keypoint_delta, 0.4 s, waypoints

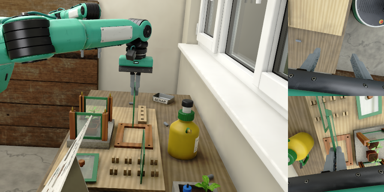R -14 311 952, 1 100 0, -100 1 -1, 3. L -243 285 1400, 0 100 0, -100 0 -1, 70. Base. Camera 567, 2 32 95, 100 -6 0

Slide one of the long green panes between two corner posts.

R396476627495500501504500501 L500500500 B500500500
